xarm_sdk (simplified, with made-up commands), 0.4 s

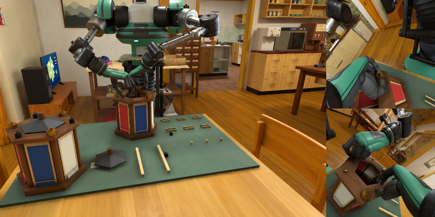R 502 -46 212, -4 24 -97, -20 95 25, 15, tips 15 32 124, 24 62 125, 6 62 125, -10 40 66, -21 39 60. L 367 -1 194, 1 0 -100, 44 90 1, 11, tips 19 -29 107, 18 -64 108, 6 -45 62, -10 -41 57, -22 -41 51. Base. Camera 1404 96 468, -94 2 -34, 2 100 0
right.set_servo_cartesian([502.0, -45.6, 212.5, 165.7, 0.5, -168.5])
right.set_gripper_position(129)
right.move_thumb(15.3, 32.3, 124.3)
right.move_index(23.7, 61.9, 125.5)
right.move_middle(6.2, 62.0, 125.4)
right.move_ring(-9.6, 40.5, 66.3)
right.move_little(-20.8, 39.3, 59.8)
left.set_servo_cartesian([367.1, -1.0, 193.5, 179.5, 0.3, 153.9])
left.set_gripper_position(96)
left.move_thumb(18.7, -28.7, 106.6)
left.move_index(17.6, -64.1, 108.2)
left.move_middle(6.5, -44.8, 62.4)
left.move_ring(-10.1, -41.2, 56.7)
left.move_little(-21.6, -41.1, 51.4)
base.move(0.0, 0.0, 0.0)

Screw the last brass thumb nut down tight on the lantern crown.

right.set_servo_cartesian([501.9, -46.8, 203.4, 165.6, 0.1, -168.5])
right.set_gripper_position(233)
right.move_thumb(15.1, 21.1, 125.7)
right.move_index(23.8, 62.0, 125.5)
right.move_middle(6.2, 62.1, 125.4)
right.move_ring(-9.7, 40.6, 66.2)
right.move_little(-21.3, 38.8, 59.6)
left.set_servo_cartesian([366.0, -3.1, 192.7, 179.5, 0.4, 102.0])
left.set_gripper_position(0)
left.move_thumb(17.8, -37.6, 101.6)
left.move_index(19.7, -53.2, 103.0)
left.move_middle(6.5, -44.9, 62.2)
left.move_ring(-10.3, -41.4, 56.6)
left.move_little(-21.5, -41.9, 50.5)
base.move(-0.1, 0.1, 0.0)
